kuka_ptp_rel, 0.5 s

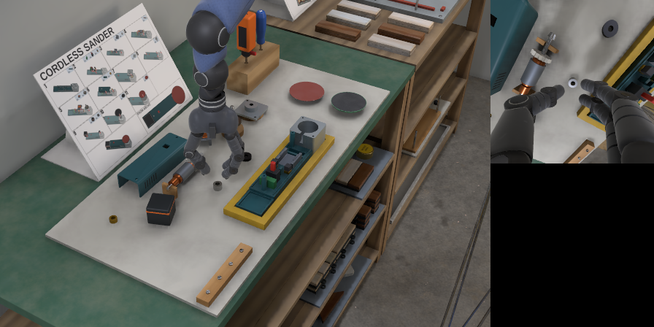R joints 89 23 -121 92 -59 -1 -33, 764 -107 76, -1 0 -100, -98 -18 1, 27, tips 0 -25 177, 15 24 178, -15 24 178. Torso joints 932. Base. Camera 437 1167 1158, 15 -76 -63, -98 -19 0

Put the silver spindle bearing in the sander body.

PTP_REL {A1 -1.16, A2 -0.51, A3 -0.19, A4 -1.33, A5 0.64, A6 -0.39, A7 -0.64}
